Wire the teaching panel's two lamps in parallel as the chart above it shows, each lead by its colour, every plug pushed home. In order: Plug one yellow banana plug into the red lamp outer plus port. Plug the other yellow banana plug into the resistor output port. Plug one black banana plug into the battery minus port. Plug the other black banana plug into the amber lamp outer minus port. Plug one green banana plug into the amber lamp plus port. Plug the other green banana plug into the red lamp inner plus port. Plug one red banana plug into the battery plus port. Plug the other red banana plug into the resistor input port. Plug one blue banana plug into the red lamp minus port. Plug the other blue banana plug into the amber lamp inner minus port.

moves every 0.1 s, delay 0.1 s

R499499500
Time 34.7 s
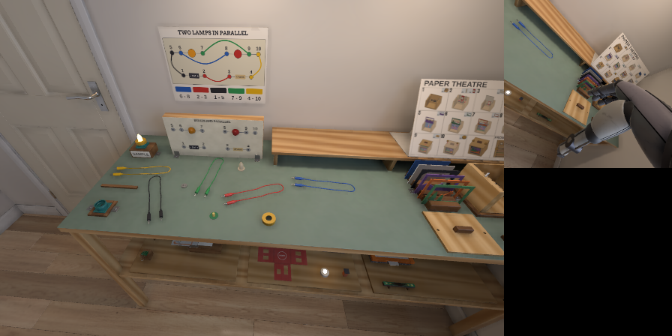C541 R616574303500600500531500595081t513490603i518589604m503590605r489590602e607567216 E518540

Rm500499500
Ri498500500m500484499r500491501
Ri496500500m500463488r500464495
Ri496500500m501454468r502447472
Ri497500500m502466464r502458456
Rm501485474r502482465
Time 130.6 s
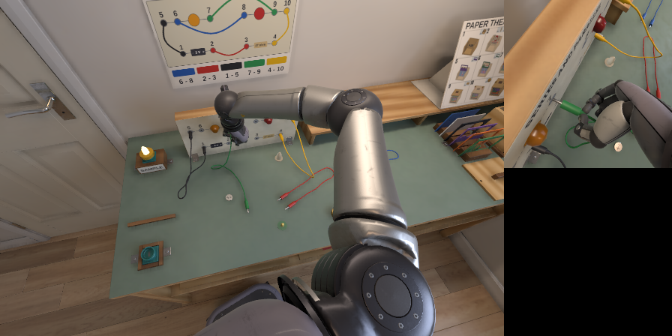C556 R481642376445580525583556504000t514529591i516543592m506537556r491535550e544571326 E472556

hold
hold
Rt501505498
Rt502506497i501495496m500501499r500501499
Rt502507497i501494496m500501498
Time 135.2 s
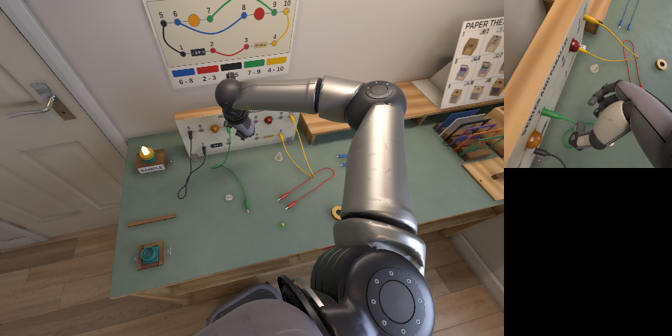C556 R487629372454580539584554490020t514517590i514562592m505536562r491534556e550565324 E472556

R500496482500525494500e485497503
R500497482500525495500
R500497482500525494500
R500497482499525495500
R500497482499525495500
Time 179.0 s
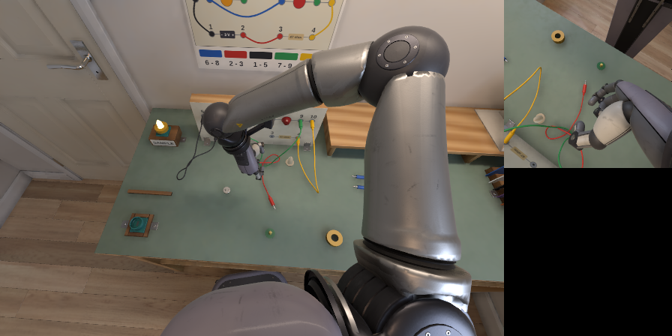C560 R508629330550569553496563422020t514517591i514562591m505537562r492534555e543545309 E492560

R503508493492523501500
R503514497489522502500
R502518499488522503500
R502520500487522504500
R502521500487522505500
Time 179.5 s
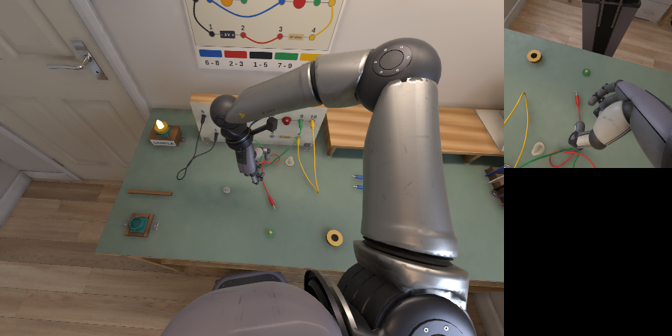C560 R509633327561575526470552420020t514517591i514562591m505537562r492534555e545552311 E492560

R502521500488521506500
R502521500488521507500
R502521500489521508500
R503521500489521508500
R503521500490521508500
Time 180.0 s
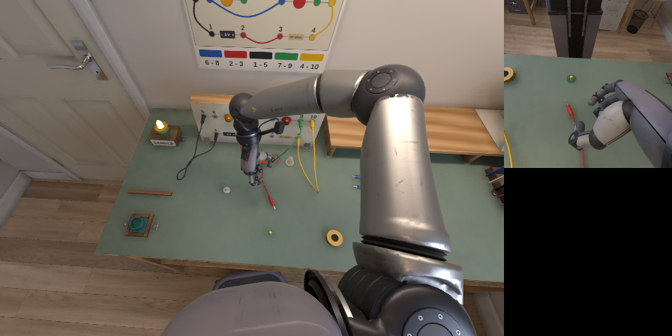C560 R510642326557582494443535425020t514517591i514562591m505537562r492534555e550563313 E492560

R504522499490521509500
R504522499491522510500
R504522499491522510500
R505521499492521511500
R504522499493521511500
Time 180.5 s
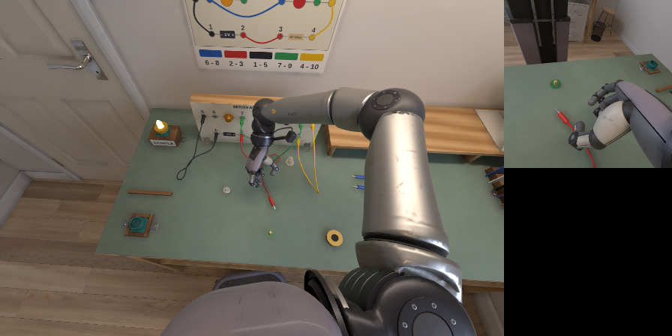C560 R511651325540586468420516442020t514517591i514562591m505537562r492534555e557573313 E492560

R504526499494519510500
R503530499495516509500
R502533499497511507500e509533494
R501534499498508505500e504534495
R501530499
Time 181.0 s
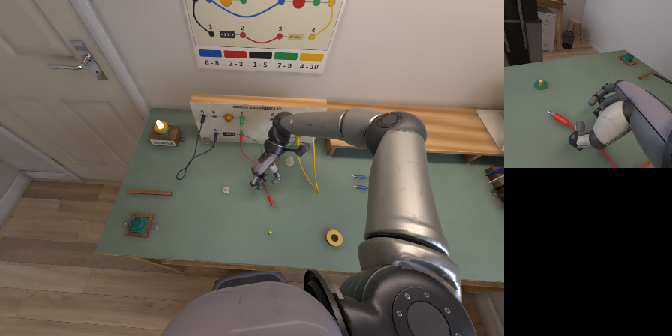C560 R512662325521587455408502461020t514517591i514562591m505537562r492534555e562584310 E492560

R500522499
R499513499
hold
hold
hold
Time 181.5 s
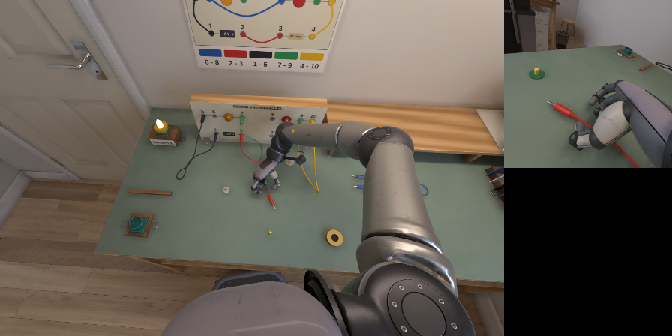C560 R512669324518587453407500464020t514517591i514562591m505537562r492534555e562589310 E492560

hold
R500503497t500505499i500496500
R501506495i500495500
R502511493t500505500i500495500
R503513492i500495500
R502512492i500495500
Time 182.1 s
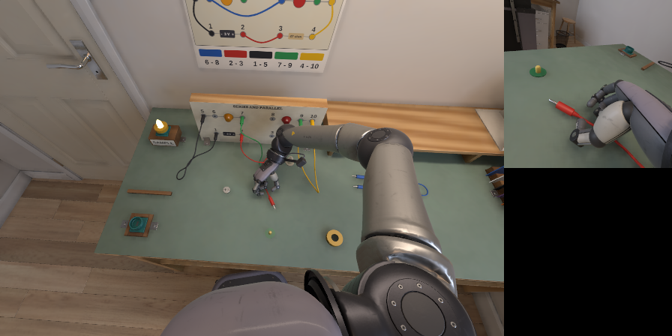C560 R513672323518587453407500464012t514522591i514557592m505537562r492534555e562590309 E492560

R502509493t500501500i500495500
R501505496t501502500i501495500
R500503498t501503500i501495500
Rt500503500i501495500
Rt499503500i500495500
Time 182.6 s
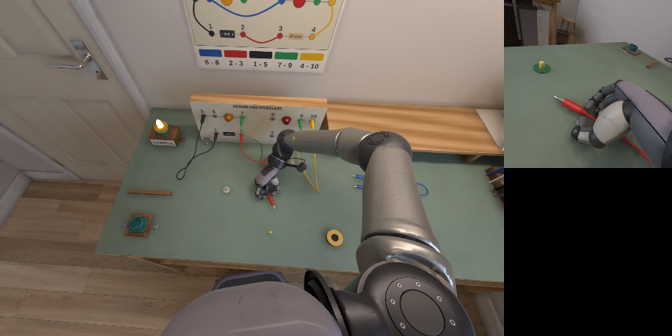C560 R513675322518587454407500464006t515525590i516549592m506537562r492534555e562591309 E492560

Rt499503500i500495500
Rt499503500i500496500
Rt499504500i500497500
Rt499502500i500500501
Ri500498499
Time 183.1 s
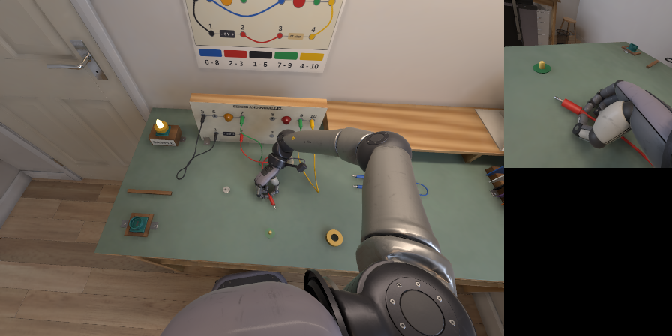C560 R513675322518587454407500464000t515528590i516544592m506537562r492534555e562591309 E492560

Rt500504498i501495497m500500498r500500498
Rt500507497i501493496m500500497
Ri501494497r500500497
Rm500500497
R500498497r500500498
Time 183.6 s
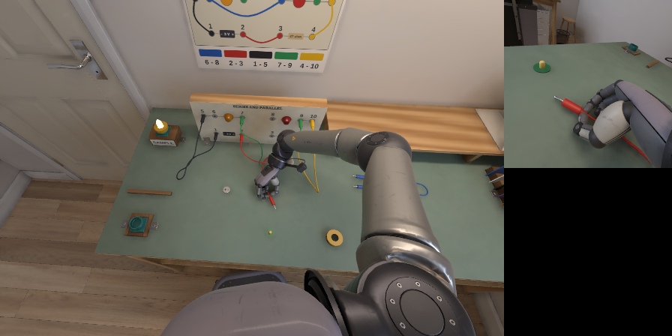C560 R513675322518587454407500464000t516529590i516543591m506537559r492534552e562591309 E492560

R500495494i501494497m500500497r500500498
R499488489500499500500
R498480486500498500500t500505499i501496498m500500497r500500498
R495470483500494499500t500503499i501497499r500500498
R491463482501490499500m500500499r500501498
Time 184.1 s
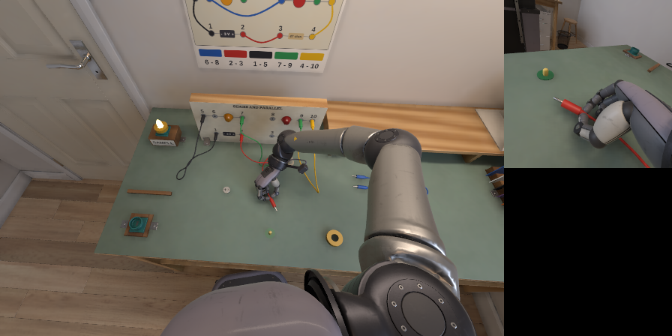C560 R513670318519587454408500462000t515529590i516543592m506537554r492534550e566587309 E492560

R485457482501484499500t500505498i501495497
R481452483501480499500r500501499
R478449484501477499500t500506497i500494496m500501499r500501499
R477448485502476499500t500507497
R476448485502475499500t501507497i501493496
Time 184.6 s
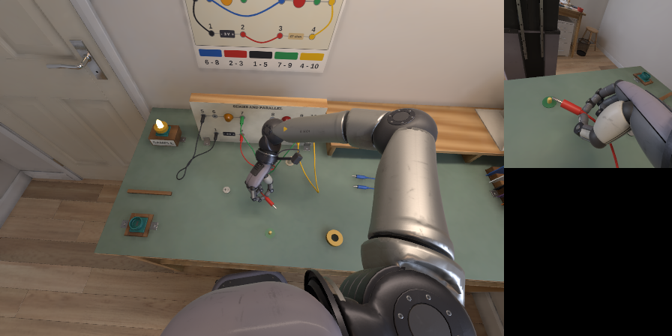C560 R507651312531587463421502439000t514529590i516543591m506538554r492536548e563575311 E492560

R477448485502474499500m500500499r500500499
R479452487501474500500
R484458490501474500500i501494497
R492469495502474500500t500504499i501496498
R501479499502474500500m500500502r500500501
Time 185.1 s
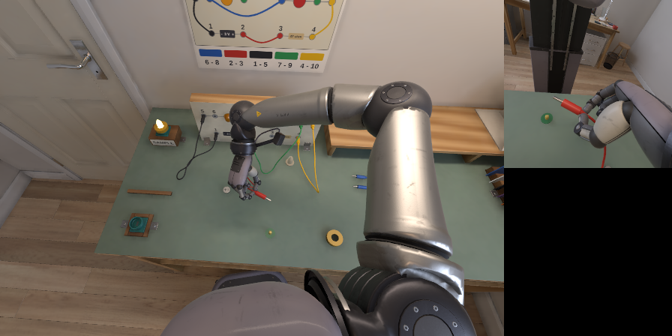C560 R500633308542588478447504415000t515529591i516543592m506538553r492536547e554565313 E492560

R509489503502475500500m500499502r500500502
R514496507502475500500m500499502r500499502
R517500509502475500500m500500502r500499502
R519502510502474500500e497501501
R519502510502474501500
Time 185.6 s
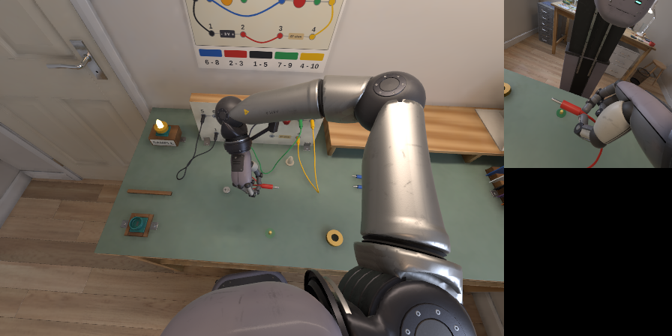C560 R505631311546589496479507402000t514529591i516543592m506537556r492535549e550563313 E492560

R520503510501474501500
R520503510501474501500
R520503510502474501500
R520503510502475501500
R520502510502475501500
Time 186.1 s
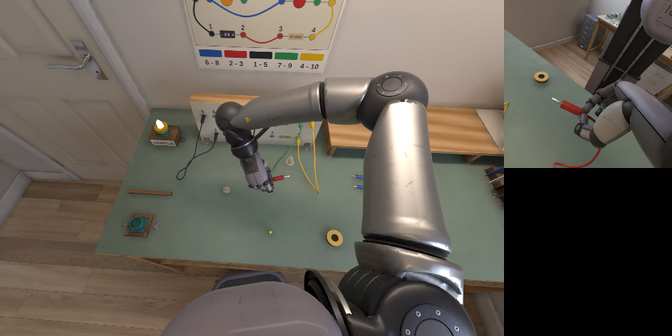C560 R514633316542589514515509401000t514529591i516543592m506537556r492535550e552562313 E492560

R518503511501475501500
R514505513501474501500
R509507517501474501500
R505509519501474502500
R501511521501474502500
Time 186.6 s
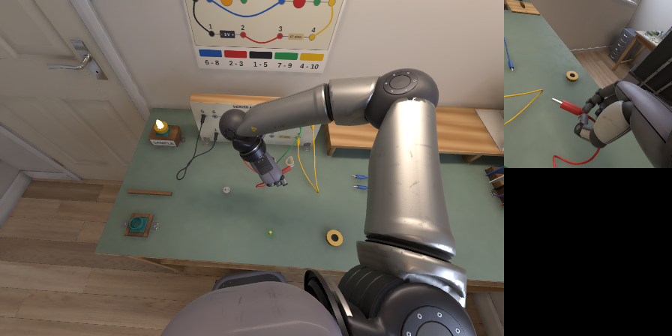C560 R519636323533590529548511413000t514529591i516543592m506537556r492535550e553561312 E492560

R499512522501474502500
R498512523501474502500
R497512524501475502500
R498512524501475502500
R497512524501475502500
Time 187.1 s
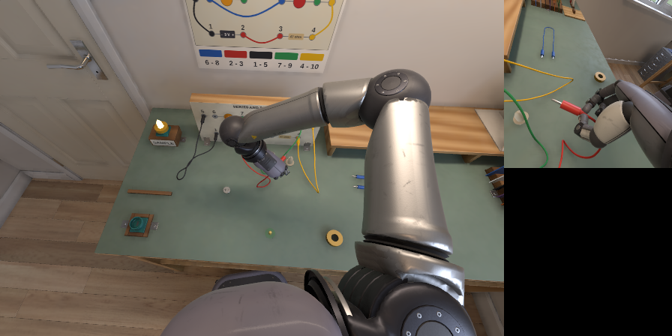C560 R518641333518590539575513435000t514529591i516543592m506537556r492535550e551562313 E492560

R497512524500474502500
R497513524500474502500
R498513524500474502500
R498513525500475502500
R498516525500477501500
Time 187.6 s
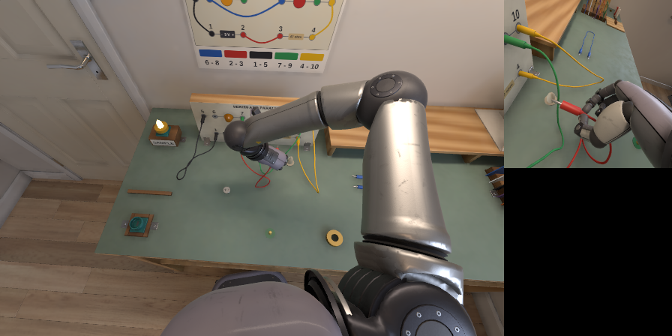C560 R517646343501591542592515465000t514529591i516543592m506537556r492535550e551563313 E492560

R498519526500481501500t501506497i501495497m500500499r500501499
R499526528500486501500t501505497
R500530529500491501500t501506497i500495497
R501533527i500494496m500500498r500500499
R501531524t501507497
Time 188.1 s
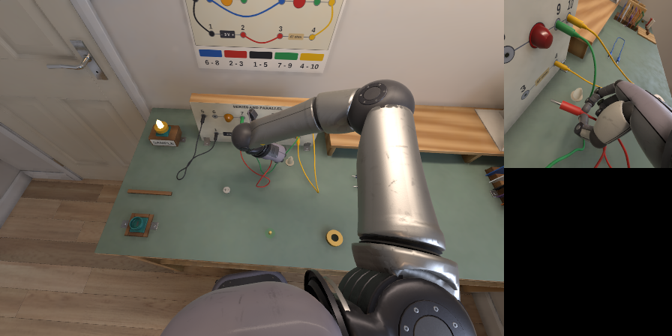C560 R516657354492591540597516482000t514529591i518543592m506538555r492536549e549569314 E492560

R500525519i500493496r500500499
R500517513501499500500t501508496
R500509507m500500499r500501499
R500504503t502506498i501495497
Rt502504498i501496498m500500501
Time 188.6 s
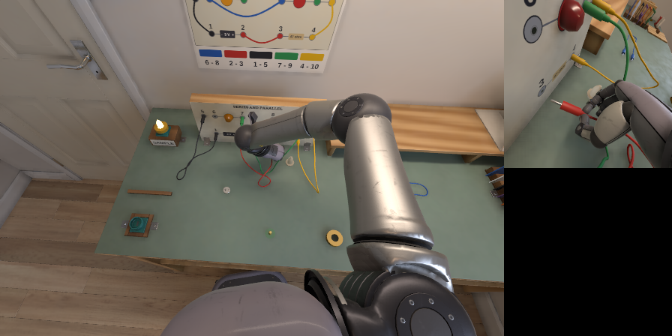C560 R517664360491591541597516484000t513529591i516542592m506538553r492536547e545574315 E492560

Rr500499501
Rm500500502r500499502
Rm500500502r500499502
hold
R500499501500503500500
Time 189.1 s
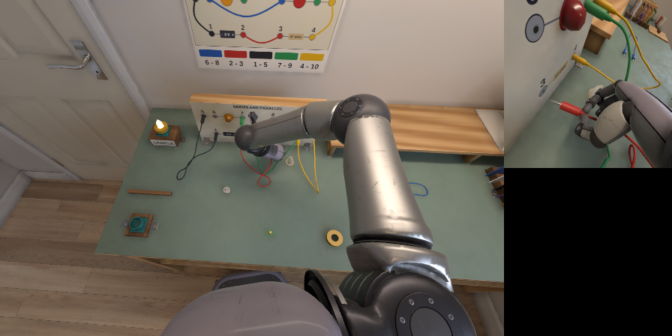C560 R517664360491591541597516484000t513529591i517542592m506537555r492535549e545574315 E492560

R501499504500505500500
R501499506499507500500
R501499507500507500500
R501500508502505500500
R501500509504501500500
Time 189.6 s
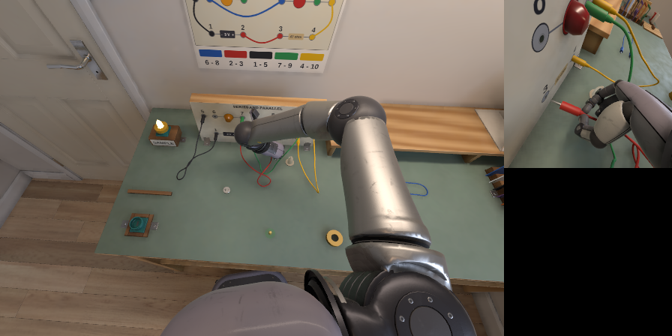C560 R517664362495591541596517476000t513529591i517542592m506537556r492535549e544576315 E492560

R501500508505499500500
R500499507505499500500
hold
hold
hold
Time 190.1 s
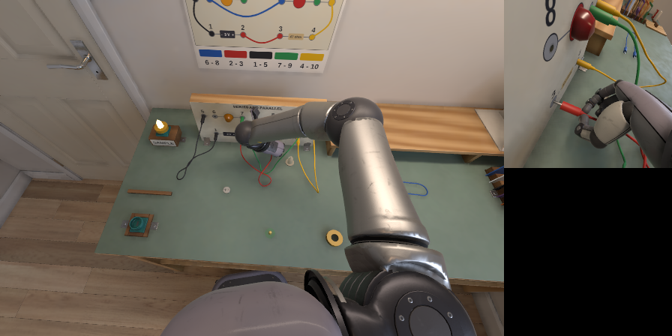C560 R518664365494589546596518478000t513529591i517542592m506537556r492535549e543576315 E492560

Rt502506498
Rt502506497i501495496m500500499r500500499
Rt502507497i501494496m500500498
R500499501501499500500t502508496i500493495r500501498
R500498504503498499500m500500498
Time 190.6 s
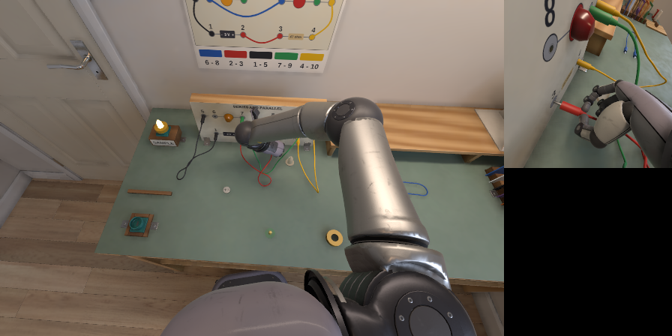C560 R518664365494588546596518478000t514529591i520543592m506537554r492536548e543576315 E492560

R499497507506497499500
R499497510506497499500
R499498512505498500500
R499498513
R499498515
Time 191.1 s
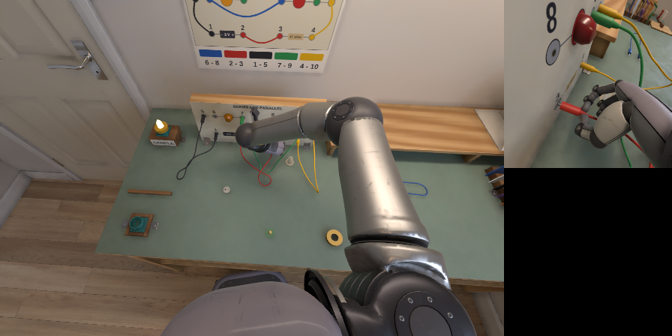C560 R518664368493586551597518482000t513529591i519543591m506537553r492536547e543576316 E492560

R499499514
R499499511
R499498505
R499498501e503500500
R499498498e504499500
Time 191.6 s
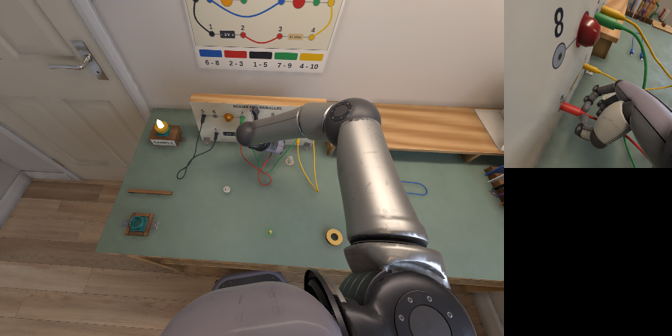C560 R518664369493585552596519482000t513529591i519543591m506537553r492536547e543577316 E492560

R499499497499500500500e503500500
R499499497e501499500
R499499497e501500500
Re501500500
hold
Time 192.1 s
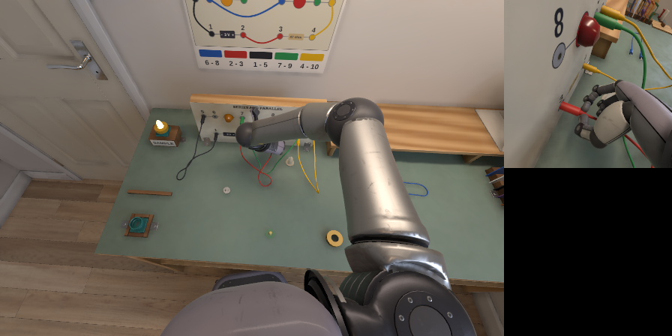C560 R518664367493586551596519481000t514529591i519543592m506537553r492536547e544576315 E492560

hold
hold
hold
Rt501503498i498497497m500500502r500499502
Rt500495500i496508500m500499506r500499504
Rt499489500i496517500m500499507r500497506
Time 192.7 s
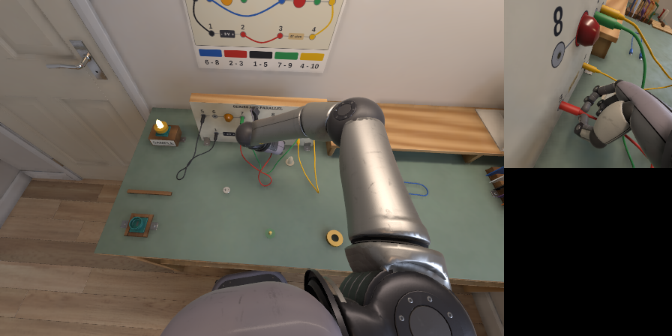C560 R518664367493586551596519481000t514528591i517544591m506537555r492535549e544576315 E492560

Rt499488501i497519501r500498506
Ri498512500m499500504
Rt500497499i499504499
Rt500499499
hold
hold
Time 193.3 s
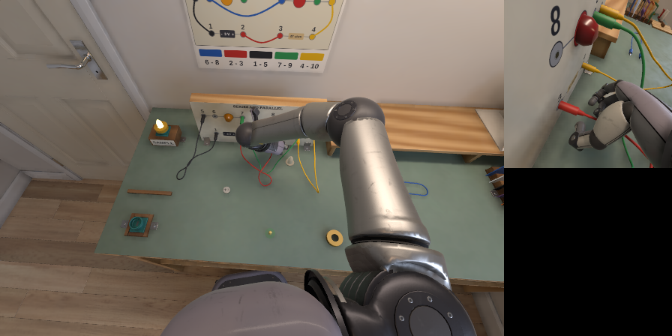C560 R518663367493586551596519482020t513517590i514562591m505536562r492533555e544576315 E492560

hold
R499497498
R500493496
R500485492
R501476488
R502465484
R502454481
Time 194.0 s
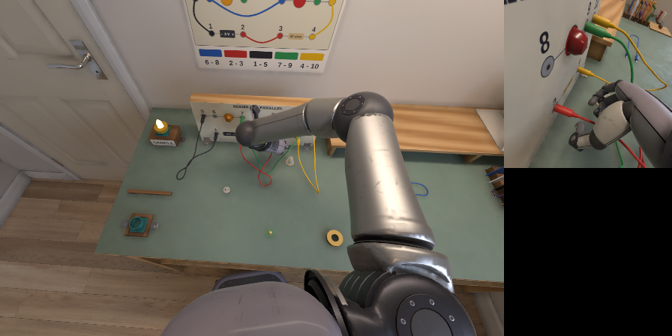C560 R518657364493586551596519482020t513517590i514562591m505536562r492533555e547571315 E492560

R502444477
R503439475500500499500
R507441474499498498500
R511449476499496496500
R518464478499492494500
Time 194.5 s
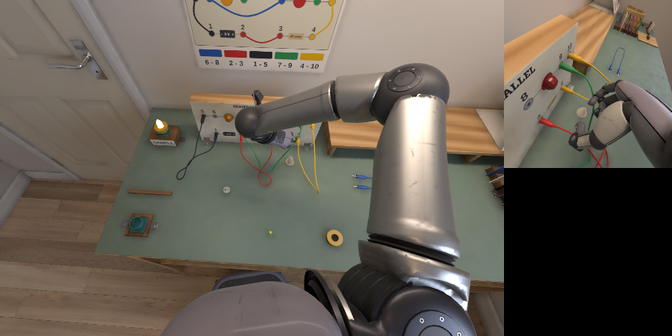C560 R520635355493586551597517483020t513517590i514562591m505536562r492533555e556556310 E492560

R525479481499488491500e524486487
R531494484499485488500
R535504486499482486500
R538510487500481485500
R539512487501480484500
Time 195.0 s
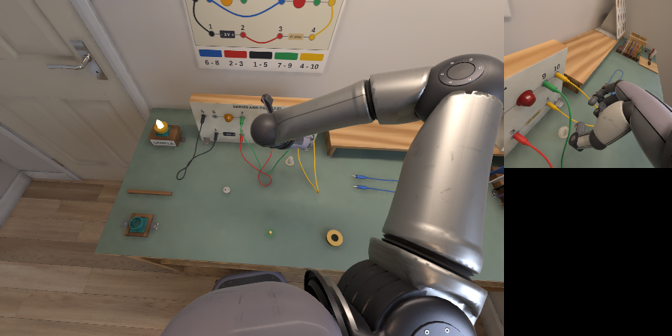C560 R533632349496587549600502504020t513517590i514562591m505536562r492533555e566551305 E492560

R539513487502480485500
R539513487503480485500
R539513487504480485500
R539513487505480485500
R539514486505480487500
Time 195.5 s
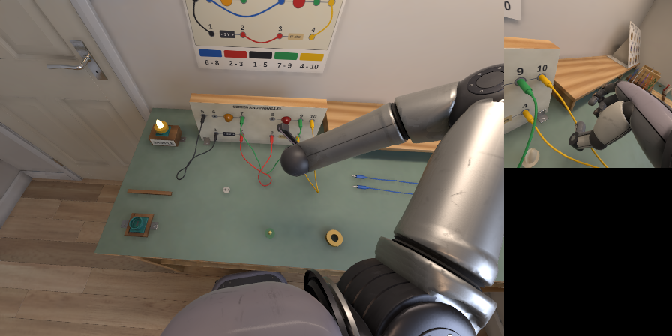C560 R549638345501585552593481531020t513517590i514562591m505536562r492533555e574551300 E492560

R539514486505480489500
R541515486503479494500
R542515487501478498500
R544516487498478502500
R544517486496477505500
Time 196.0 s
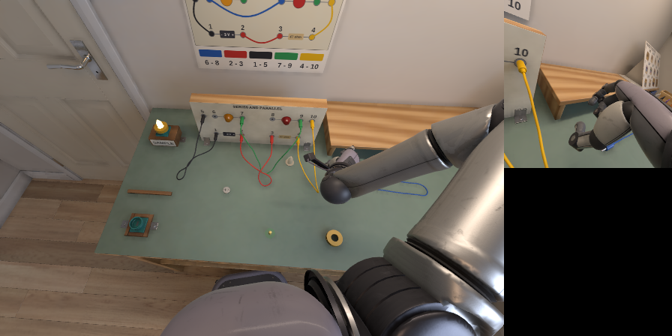C560 R566644340491583555579472555020t513517590i514562591m505536562r492533555e585550291 E492560

R545518486494477507500
R545518486493477507500
R546519486492477507500
R546519486491477506500
R546519486490477506500e516508478
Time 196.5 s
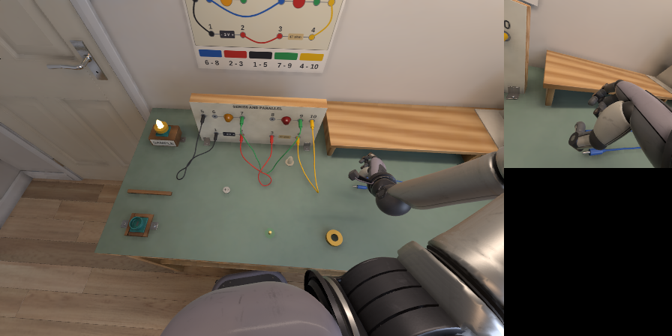C560 R583651335467585541559485579020t513517590i514562591m505536562r492533555e594548278 E492560

R545520486490478505500e515514482
R541524488490480503500
R534529489491483502500
R525533492493487501500
R516534494495492501500
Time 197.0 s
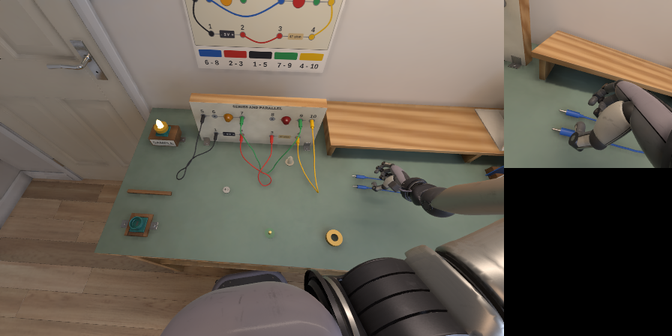C560 R598661331454586521537498593020t513517590i514562591m505536562r492533555e599557273 E492560

R509529496
R504521498499498500500
R501512499
hold
hold
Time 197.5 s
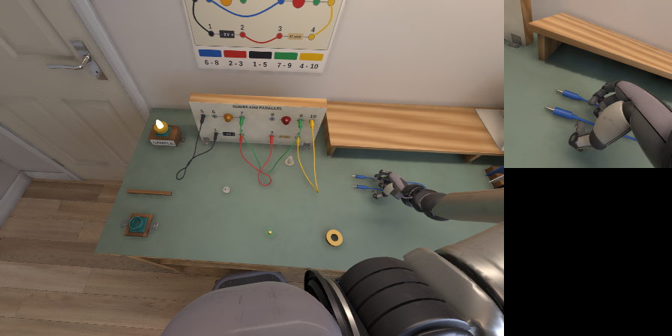C560 R600669330453586517533500594020t513517590i514562591m505536562r492533555e602566271 E492560

hold
hold
R497503500t500504500i500496500
R495507501t501505500
R492511501i501496501
R492513502i501496501e507520486
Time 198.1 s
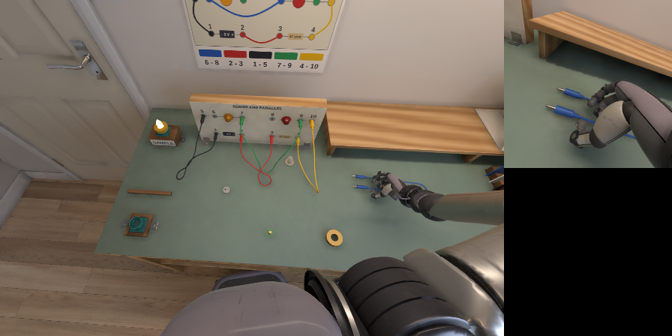C560 R599672330453587517533500594014t514521590i514558591m505536562r492533555e603568270 E492560

R492512501t500502500i500495500
R494509501t500502500i500495500
Rt500503500i500495500
R498502500t500503500i500495500
Rt500503500i501495500
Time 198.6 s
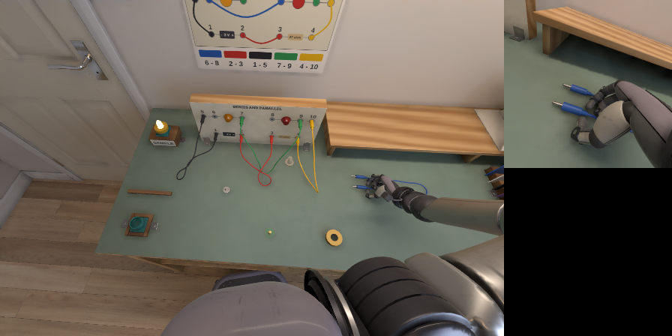C560 R597675331453587517533499594007t515524590i515551592m505536562r492533555e605574267 E492560

Rt500503500i501495500
Rt500503500i501495500
Rt499503500i500495500
Rt499503501i500495500
Rt499500500i500499500
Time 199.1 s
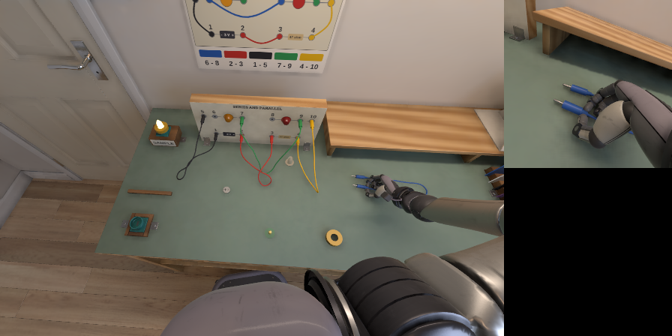C560 R597675331453587517533499594000t515527590i516545592m505536562r492533555e605574266 E492560

Rt500502499i501498499m500500499
Rt500504498i501496497m500500497r500500498
Rt500505498
Rt500506498i501494497m500500497r500500497
Rm500500497
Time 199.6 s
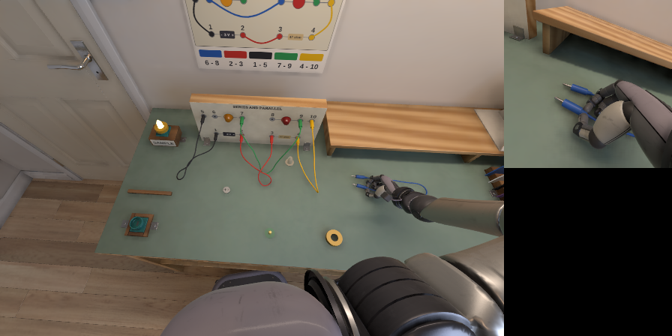C560 R597675331453587517533500594000t516529589i517543591m505536559r492533553e605574266 E492560

R499498500r500500498
R498494500t500506498m501500497r500500498
R498486500t500507498r500500498
R498476500t500505499i499496498m500500498r500500498
R497465500501502499500t500503499i499497499m500501499r500501498
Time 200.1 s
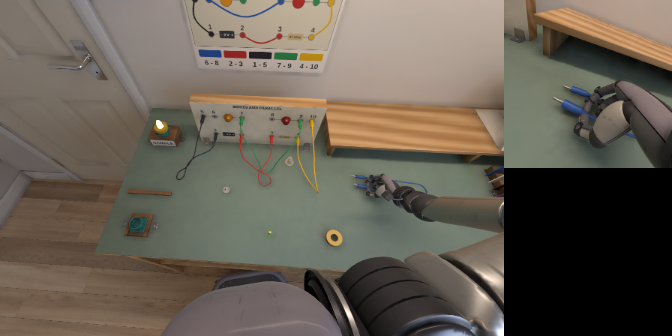C560 R597672330453586517533500594000t515529590i517543591m506536555r492533550e603569269 E492560

R495456500503503499500m500501500r500501499
R492450500505506498500r500502500
R488448500508509496500t500504499i500496498m500500501e478448511
R484448501510513494500t500505498i500495497e474450512
R481449502512515493500t500506498i501495497m500500499r500500499e469453516
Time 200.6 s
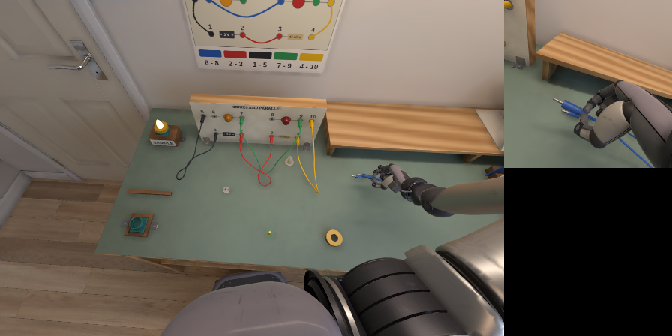C560 R593653331457586527541492591000t515529590i516543592m506537555r492536549e596549275 E492560

R479451503513517491500t501506497i502494496e468458515
R479452504514518490500t501507497i501493496m500501498r500501499e470464511
R481453506514518489500r500501499e472468507
R483453510513518489500
R485453517512518489500t502507497i497495497
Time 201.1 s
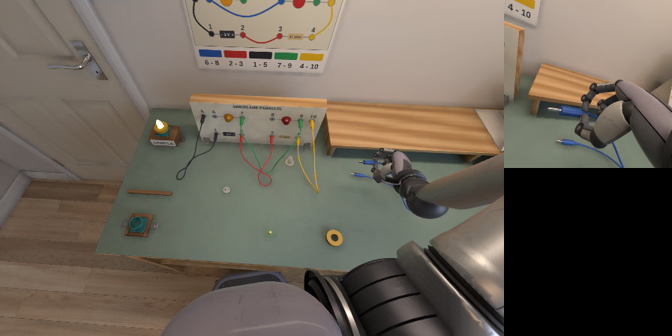C560 R587634334478583551558469575000t513530590i521542591m506538553r492536547e584534279 E492560

R486454523512518488500
R484454528511519488500
R479456530510519487500t502504498i496497498
R469460527509519488500m500499501r500499501
R459467521507519490500i497497498m500499502r500499502
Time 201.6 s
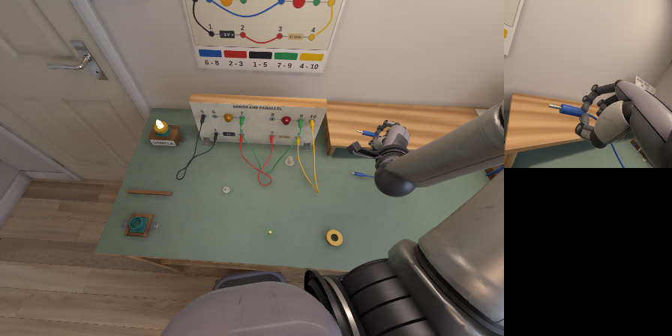C560 R580616346506575565568449553000t514529591i517543592m506538553r492536547e570525283 E492560

R448479510504520493500m500499502
R440490500501521496500i501495497
R435502490499522500500t501506498
R433510485498522502500i501494496m500501499r500500499
R434517485497523504500t501507497
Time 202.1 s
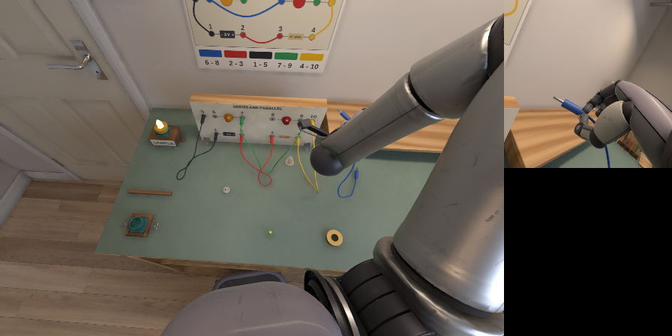C560 R559611347529573562577444530000t514529591i516543592m506537555r492535549e553526294 E492560

R435520489497523506500t501508497i501493496r500501498
R436522496497524507500t501508496m500500499
R436522502498524507500
R437523507498523507500e451535521
R438524511498522507500e448535516
